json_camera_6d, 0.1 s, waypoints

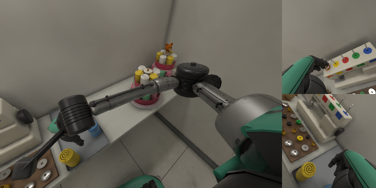R -237 155 368, -4 70 71, -92 -31 25, 36, tips 15 11 124, 15 82 126, 6 43 75, -10 40 66, -21 39 59. L -510 89 117, -5 69 72, 81 45 -37, 96, tips 15 12 123, 21 -106 124, 4 -106 125, -13 -107 122, -28 -104 102. Base. Head -24 39. Camera 512, 5 -70 -72
{"right": {"position": [-0.237, 0.155, 0.368], "rotation": [-0.396, 0.641, -0.657, -0.917, -0.309, 0.251], "gripper": 0.036, "thumb": [0.015, 0.011, 0.124], "index": [0.015, 0.082, 0.126], "middle": [0.006, 0.043, 0.075], "ring": [-0.010, 0.040, 0.066], "little": [-0.021, 0.039, 0.059]}, "left": {"position": [-0.510, 0.089, 0.117], "rotation": [0.579, -0.569, 0.584, 0.813, 0.451, -0.367], "gripper": 0.096, "thumb": [0.015, 0.012, 0.123], "index": [0.021, -0.106, 0.124], "middle": [0.004, -0.106, 0.125], "ring": [-0.013, -0.107, 0.122], "little": [-0.028, -0.104, 0.102]}, "base": [0.000, 0.000, 0.000], "head": [-0.417, 0.681]}

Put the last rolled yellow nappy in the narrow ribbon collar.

{"right": {"position": [-0.252, 0.181, 0.355], "rotation": [-0.420, 0.636, -0.647, -0.906, -0.334, 0.260], "gripper": 0.037, "thumb": [0.015, 0.011, 0.124], "index": [0.015, 0.082, 0.126], "middle": [0.006, 0.043, 0.074], "ring": [-0.010, 0.040, 0.065], "little": [-0.021, 0.039, 0.059]}, "left": {"position": [-0.510, 0.089, 0.116], "rotation": [0.583, -0.569, 0.580, 0.810, 0.456, -0.368], "gripper": 0.096, "thumb": [0.015, 0.012, 0.123], "index": [0.021, -0.106, 0.124], "middle": [0.004, -0.106, 0.125], "ring": [-0.013, -0.107, 0.122], "little": [-0.028, -0.104, 0.102]}, "base": [0.000, 0.000, 0.000], "head": [-0.418, 0.680]}
